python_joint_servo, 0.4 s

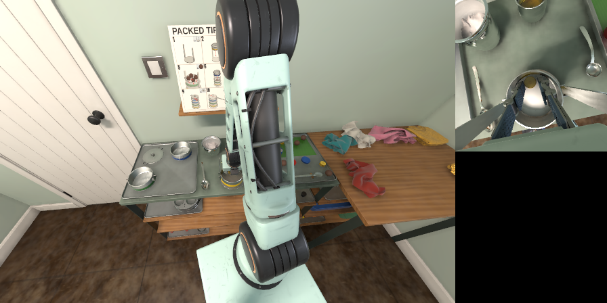R joints 1 26 -7 144 -1 -12 9, 412 -64 39, 36 -9 -93, -25 -97 0, 34. Torso joints 354. Base. Head -20 48. Camera -5 108 689, 63 -23 -74, -34 -94 0
arm.servo_j([0.026, 0.454, -0.118, 2.515, -0.024, -0.207, 0.156])
arm.gripper.move(0.034)
torso.move(0.354)
base.move(0.000, 0.000, 0.000)
head.move(-0.349, 0.839)

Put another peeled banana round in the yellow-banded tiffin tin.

arm.servo_j([0.081, 0.289, -0.096, 2.431, -0.042, 0.056, 0.125])
arm.gripper.move(0.037)
